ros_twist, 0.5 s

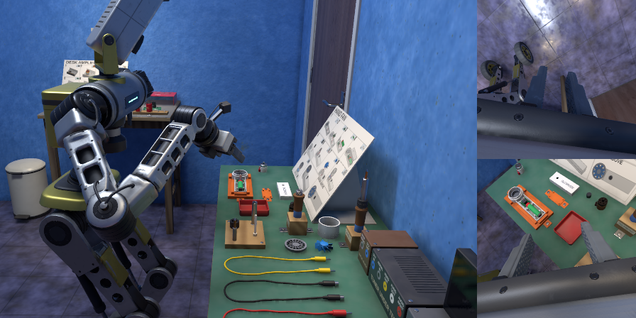R 408 -79 203, 38 67 -64, 87 -50 0, 66. L -120 533 112, 0 0 -100, 65 76 0, 27. Base. Camera 525 -1135 570, -8 94 -33, 100 9 2

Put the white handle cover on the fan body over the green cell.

right_twist: {linear: {x: -0.001, y: -0.001, z: 0.001}, angular: {x: 0.00, y: 0.00, z: 0.00}}
right_gripper: {position: 0.066}
left_twist: {linear: {x: 0.002, y: 0.001, z: 0.001}, angular: {x: 0.00, y: 0.00, z: 0.00}}
left_gripper: {position: 0.027}
cmd_vel: {linear: {x: 0.168, y: 0.015}, angular: {z: 0.326}}
